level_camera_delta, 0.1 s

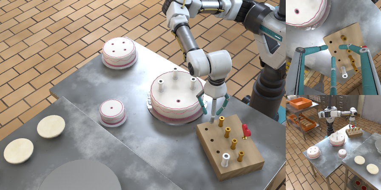R 210 1124 887, 0 100 1, 79 0 -61, 41, tips 0 -27 199, 24 13 199, -23 13 200. Base. Camera 1292, -4 74 67, 100 6 0

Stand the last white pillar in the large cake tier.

R514506436499500500499t500500500i501500500m500500500 B500500500
